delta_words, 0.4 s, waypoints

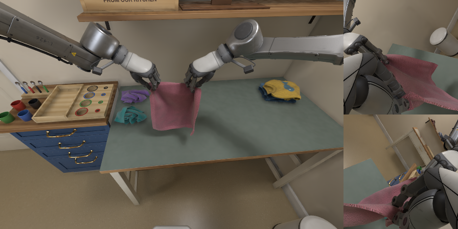R 93 342 484, -18 94 29, -95 -9 -29, 0, tips 19 50 132, 31 61 136, 6 62 136, -12 55 131. L -88 345 486, 18 94 29, -96 10 27, 0, tips 19 -49 131, 19 -65 136, 6 -61 135, -11 -56 132. Base. Head 0 46. Camera 1441, 0 72 69, 100 0 0

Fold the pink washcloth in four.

R down 4 away 12 tipaway 5 ccw 8 tipright 5t503529483i490478489m500488493 L left 1 down 4 away 12 tipaway 5 cw 6 tipleft 4t503472484i502525489m500511494r500501500 B500500500
